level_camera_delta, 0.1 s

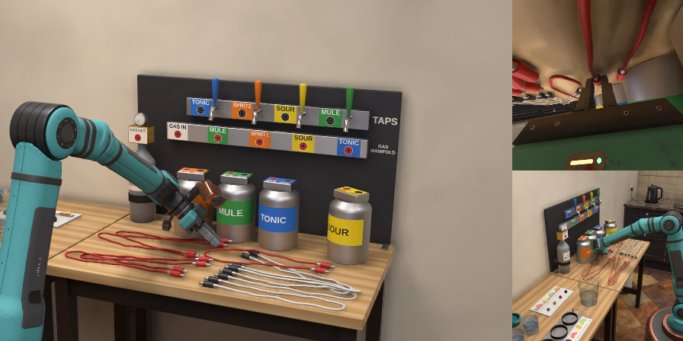R -101 689 1884, 72 70 -6, 8 0 100, 14. Camera 1493, 1 24 97, 100 -3 0

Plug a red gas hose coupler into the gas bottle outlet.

R497470463498497500486
